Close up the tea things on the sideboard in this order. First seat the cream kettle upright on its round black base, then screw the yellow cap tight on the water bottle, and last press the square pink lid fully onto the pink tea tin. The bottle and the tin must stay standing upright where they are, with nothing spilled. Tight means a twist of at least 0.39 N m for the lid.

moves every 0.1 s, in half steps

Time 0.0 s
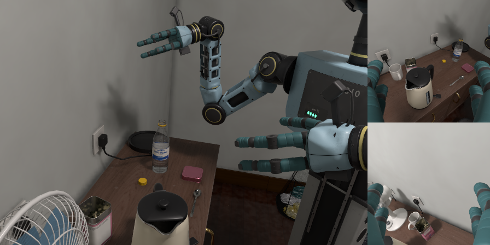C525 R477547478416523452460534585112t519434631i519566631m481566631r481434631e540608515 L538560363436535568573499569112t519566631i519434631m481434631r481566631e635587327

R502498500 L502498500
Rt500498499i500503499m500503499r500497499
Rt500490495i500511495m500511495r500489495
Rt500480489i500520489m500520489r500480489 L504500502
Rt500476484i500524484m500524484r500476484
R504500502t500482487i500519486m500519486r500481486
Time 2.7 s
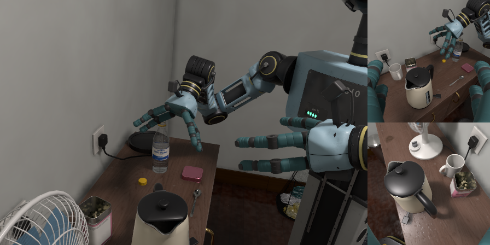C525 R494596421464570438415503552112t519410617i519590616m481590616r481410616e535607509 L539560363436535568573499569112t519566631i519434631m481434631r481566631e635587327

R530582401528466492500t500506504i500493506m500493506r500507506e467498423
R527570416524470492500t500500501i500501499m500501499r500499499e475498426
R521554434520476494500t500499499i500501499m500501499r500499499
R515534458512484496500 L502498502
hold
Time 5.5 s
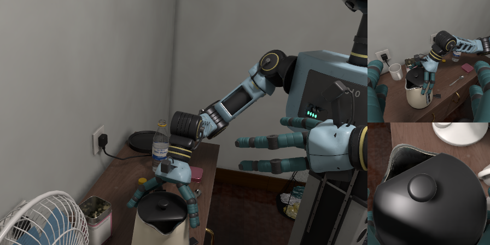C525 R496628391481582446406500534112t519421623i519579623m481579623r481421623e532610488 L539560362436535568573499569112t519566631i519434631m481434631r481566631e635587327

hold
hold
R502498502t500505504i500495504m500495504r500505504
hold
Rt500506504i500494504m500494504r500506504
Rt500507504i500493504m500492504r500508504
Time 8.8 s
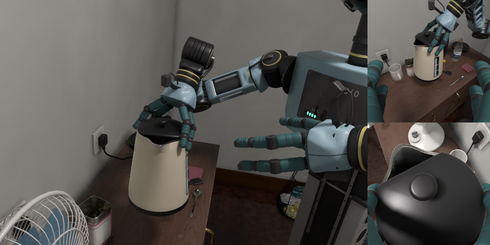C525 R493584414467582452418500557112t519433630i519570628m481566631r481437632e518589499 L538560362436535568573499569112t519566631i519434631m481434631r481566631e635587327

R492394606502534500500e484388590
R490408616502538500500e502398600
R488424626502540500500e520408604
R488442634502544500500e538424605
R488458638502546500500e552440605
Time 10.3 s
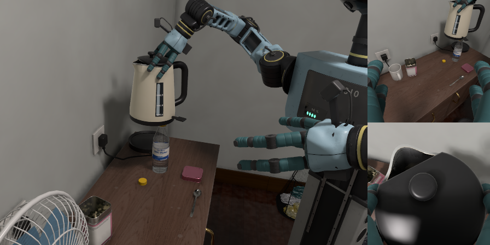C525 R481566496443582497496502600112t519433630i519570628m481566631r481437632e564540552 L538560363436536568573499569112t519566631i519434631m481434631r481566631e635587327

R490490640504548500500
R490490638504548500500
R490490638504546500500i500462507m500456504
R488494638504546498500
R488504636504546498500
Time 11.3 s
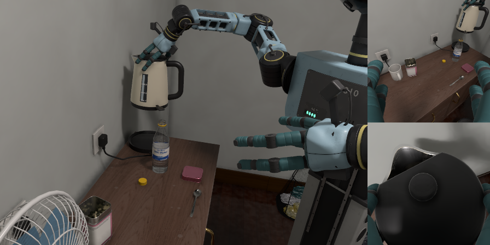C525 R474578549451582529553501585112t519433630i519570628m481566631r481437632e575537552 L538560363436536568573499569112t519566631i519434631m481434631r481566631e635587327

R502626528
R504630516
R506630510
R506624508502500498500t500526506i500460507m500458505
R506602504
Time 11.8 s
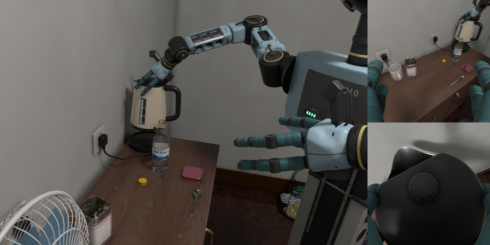C525 R473606555452582532556501583112t519433630i519570628m481566631r481437632e572539553 L538560363436536568573499569112t519566631i519434631m481434631r481566631e635587327

R506576502
R506540498
R508514496
hold
hold
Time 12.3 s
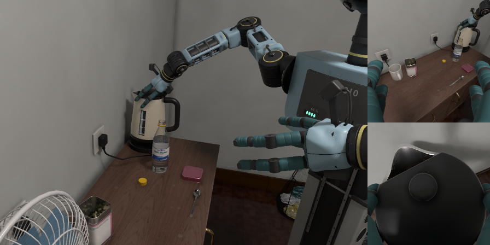C525 R473617556452582532556500583112t519433630i519570628m481566631r481437632e568541553 L538560363436536568573499569112t519566631i519434631m481434631r481566631e635587327

hold
hold
R506502490502500500500
R506514484504500502500
R508520482506500502500
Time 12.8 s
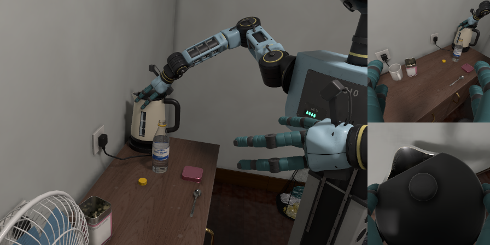C525 R473619555452581533556500583112t519433630i519570628m481566631r481437632e568541553 L538560363436536568573499569112t519566631i519434631m481434631r481566631e635587327

R506520486504500502500
R508516492
R506510496
R508504496
hold
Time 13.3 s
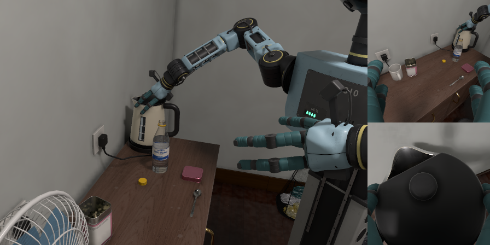C525 R473623554451580534556499583112t519433630i519570628m481566631r481437632e566542553 L538560363436536568573499569112t519566631i519434631m481434631r481566631e635587327

R506498496
hold
hold
R504504498t500513504i500480506m500479505r500522504
Rt499500500i500501500m500499500r500500501
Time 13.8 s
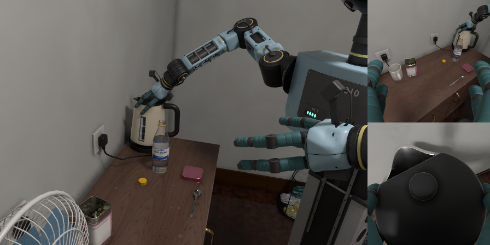C525 R473623553451580534556499583112t519433630i519571628m481566631r481437632e565542553 L538560363436536568573499569112t519566631i519434631m481434631r481566631e635587327

Rt500498500i500502499m500502500r500498500
Rt500496499i500503498m500503499r500496499
Rt500489494i500510493m500510494r500489493
Rt500486490i500516489m500513491r500486491
Rt500490493i500514491m500510493
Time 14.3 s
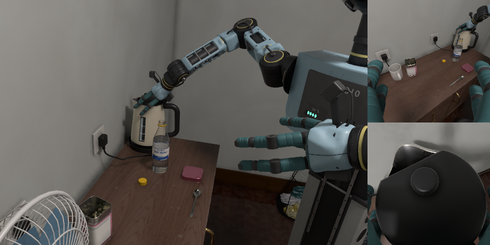C525 R473624553451580534556499583112t519422624i519582621m481576626r481427627e565542553 L538560363436535568573499569112t519566631i519434631m481434631r481566631e635587327

Rt500497498i500504498m500505497
Rt500501501i500496502m500501499
Rt500502501i500493504
hold
hold
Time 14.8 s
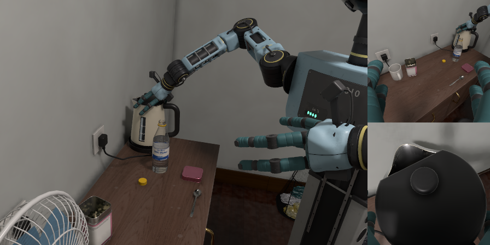C525 R473624553451580534556499583112t519420622i519581621m481580622r481420623e565542553 L538560363436535568573499569112t519566631i519434631m481434631r481566631e635587327

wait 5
R504496498
hold
hold
hold
R512480494
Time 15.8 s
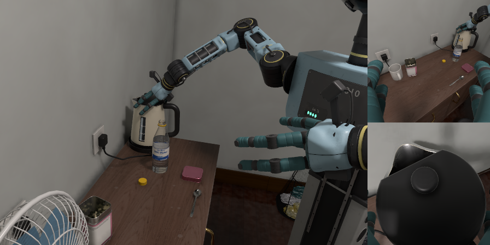C525 R474624553451580534556499583112t519420622i519580622m481580622r481420623e565542553 L538560363436535568573499569112t519566631i519434631m481434631r481566631e635587327

R522460486r500501500
R532438479t500503502i500495503m500495503r500506503
R536424473t500505503m500496503r500505503
R533422465500496496500t500512508i500489508m500489508r500510507
R525430458500490492500t500511507i500490507m500489507r500509506
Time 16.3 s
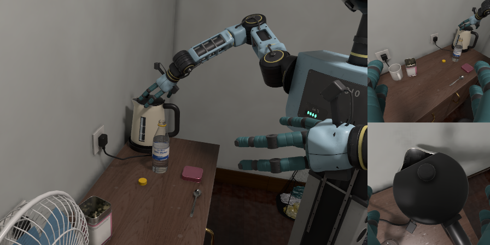C525 R479612549451580534556499583112t519425626i519575625m481575626r481426626e572537552 L539560363436535568573499569112t519566631i519434631m481434631r481566631e635587327

R511446448500482488500t500511505i500489505m500488505r500510505
R497462438498476482500t500512502i500486503m500486503r500511503e488502500
R485476430498472478500t500511501i500487501m500489501r500511501
R477488426496470476500t500512500i500487500m500487500r500513500
R473494424496468476500t500512500i500488500m500489500r500512500
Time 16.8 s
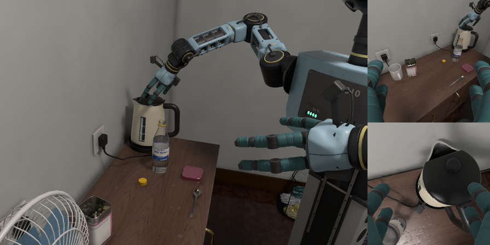C525 R478605536457586526541493591096t519444631i519556631m481557631r481442631e570537552 L538560363436535568573499569112t519566631i519434631m481434631r481566631e635587327

R473496424498466476500t500511500i500488500m500488500r500512500
R473498424498466476500t500512500i500488500m500488500r500512500
R473498422498466476500t500512500i500488500m500488500r500512500
R473498422496466476500t500512500i500488500m500489500r500512500
R473500422496466474500t500512500i500488500m500488500r500512500
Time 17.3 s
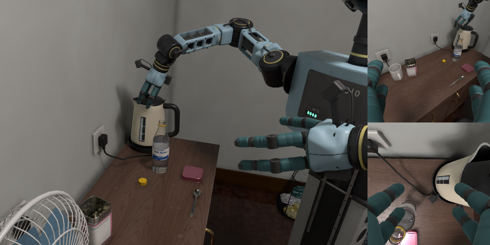C525 R472605520468593515517490598060t519463631i519539631m481539631r481460631e556543550 L538560363436535568573499569112t519566631i519434631m481434631r481566631e635587327

R475508420498466474500t500512500i500488500m500488500r500512500
R477518420498466476500t500512500i500488500m500488500r500512500
R485536418498466476500t500505500i500489500m500488500r500512500
R491552418498468478500t500505500i500495500m500494500r500505500
R501570422498470480500i500495500m500495500r500505500
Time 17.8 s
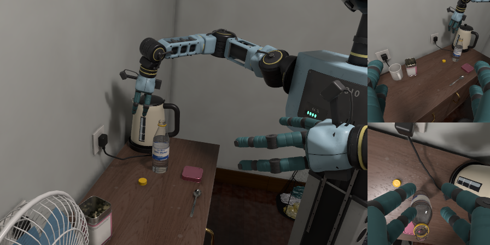C525 R468610504483598508491491599030t519477631i519523631m481523631r481476631e540554544 L538560363436536568573499569112t519566631i519434631m481434631r481566631e635587327

R509584428498474482500t500505499i500495499m500495499r500505499
R515594436498478484500t500507498i500489497m500489497r500511497
R521600442498482486500t499500500i500499500m500499500r500502500
R525604448498484488500t500498501r500499501
R525606452498484490500
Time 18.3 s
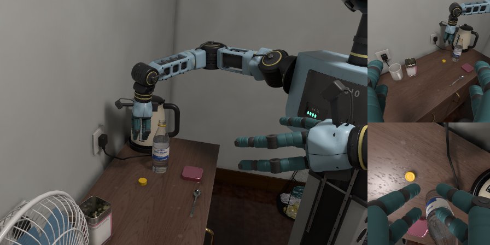C525 R470629490494600505475494597021t518481631i519518630m481518631r481482630e532564537 L538560363436536568573499569112t519566631i519434631m481434631r481566631e635587327

R525602454498486490500
R525596458498488492500t500499500
R521578464498490494500i500501500
R518560474500492496500
R512534484
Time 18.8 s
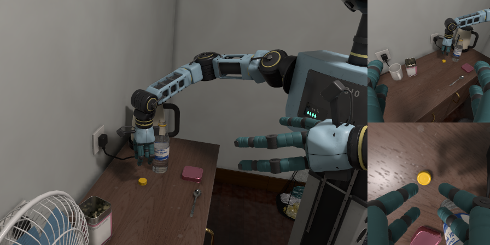C525 R475648482500600503466497594025t519479631i519520631m481520631r481480631e528573532 L538560363436536568573499569112t519566631i519434631m481434631r481566631e635587327

hold
hold
hold
hold
R500518500
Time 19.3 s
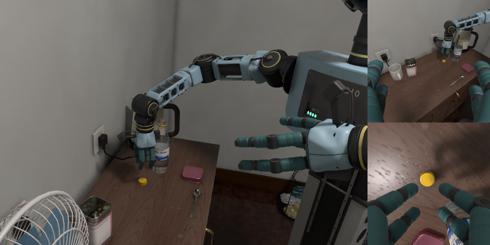C525 R475650481500600504465497594025t519479631i519520631m481520631r481480631e528574531 L538560363436535568573499569112t519566631i519434631m481434631r481566631e635587327

R500540500
R498564500
R498576500e490528476
R498572500
R500558500
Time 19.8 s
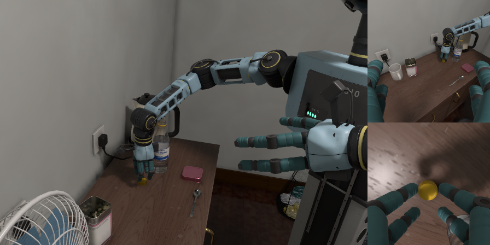C525 R474664481501600504465497594025t519479631i519521631m481520631r481480631e526579527 L538560363436535568573499569112t519566631i519434631m481434631r481566631e635587327

R500542500
R502532500
R504520500
hold
hold
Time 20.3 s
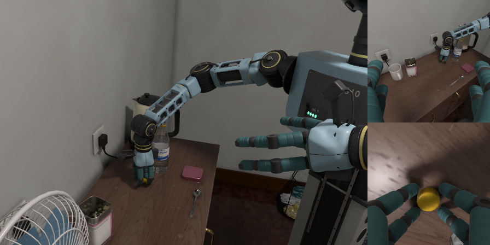C525 R474669481500600503465497594024t519480631i519521631m481520631r481480631e526581526 L539560363436535568573499569112t519566631i519434631m481434631r481566631e635587327

hold
Rr500499500
hold
Rt500504500i500495500m500495500r500505500
hold
Rt500504500i500495500m500495500
Rt500504500i500495500m500495500r500505500
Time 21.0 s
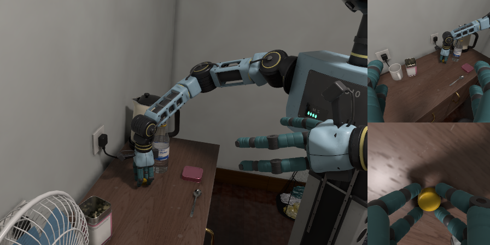C525 R475669480500600503465497594016t519483631i519516631m481515631r481485631e526581526 L539560362436535568573499569112t519566631i519434631m481434631r481566631e635587327

Rt500504500i500495500m500495500r500505500
Rt500504500i500495500m500495500r500505500
Rt500504500i500498500m500495500r500501500
Rt500501500i500498499m500498499r500502499
Rt500503498i500493497m500494497r500507497
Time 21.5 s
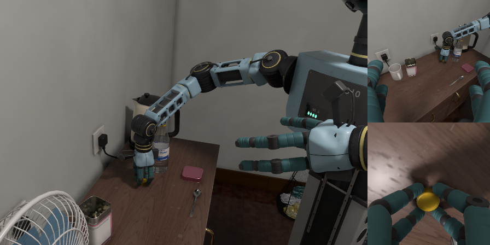C525 R475669480500600503465497594010t519486631i519512631m481511632r481487631e526581526 L539560362436535568573499569112t519566631i519434631m481434631r481566631e635587327

Rt500506497i500489495m500490495r500512495
Ri500490496r500511496
Ri500492497r500509497
Rt500504499m500492497
hold
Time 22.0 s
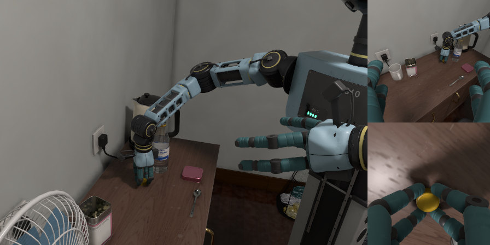C525 R475669481500600503465497594007t519488630i519511630m481509630r481489630e526581526 L539560363436535568573499569112t519566631i519434631m481434631r481566631e635587327

hold
R502478502
R502452502
R500416500500498500500
R500394502500496500500
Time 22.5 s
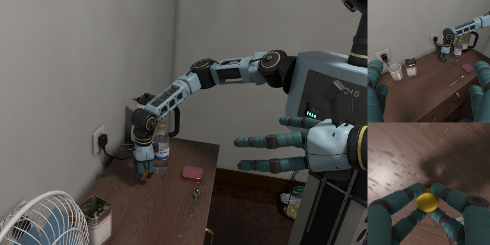C525 R474661481500600503465497594007t519488630i519510630m481509630r481489631e526578528 L538560363436535568573499569112t519566631i519434631m481434631r481566631e635587327

R498396508500484498500
R496412516500470498500
R494432520498460498500
R492446522498454498500
R492452524498454498500
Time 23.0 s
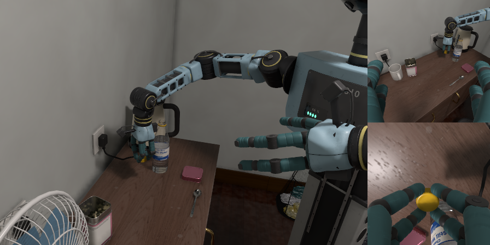C525 R473645484500600502444498583007t519488630i519510630m481509630r481489631e528571532 L538560363436535568573499569112t519566631i519434631m481434631r481566631e635587327

R492456524500454498500
R492458526500452500500
R492458524500452500500
R494458526500452500500m500493497r500510496
R496456524500452498500
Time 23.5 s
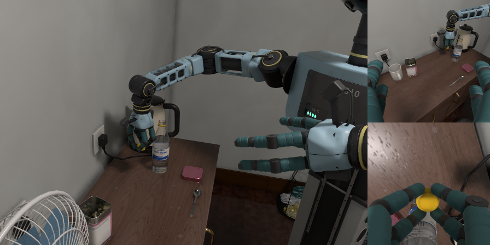C525 R471636489499600502420498560007t519488630i519510630m481509630r481489631e530567535 L538560363436535568573499569112t519566631i519434631m481434631r481566631e635587327

R502456526498454498500
R510456524498454498500
R518454526500454500500
R524452526500452500500
R532452525500452500500
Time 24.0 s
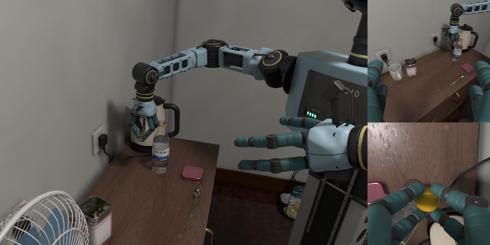C525 R473627494499600501404499530007t519488630i519510630m481509630r481489631e534561539 L538560363436535568573499569112t519566631i519434631m481434631r481566631e635587327

R538452525498452498500
R544450525498452498500
R548450525498454498500
R550448527500454498500
R550450527500454498500
